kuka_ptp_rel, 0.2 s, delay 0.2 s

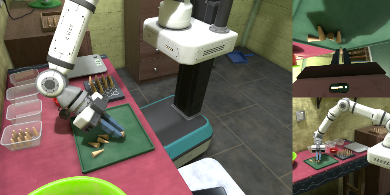R joints -20 66 78 -133 -70 33, 533 335 41, -54 53 -65, -69 -73 -2, 12. Torso joints 486. Base. Camera 715 721 506, -46 -64 -62, -83 56 4

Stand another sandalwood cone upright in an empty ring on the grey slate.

PTP_REL {A1 -1.77, A2 -9.02, A3 15.44, A4 12.46, A5 19.80, A6 -6.25}
GRIP(8.6)
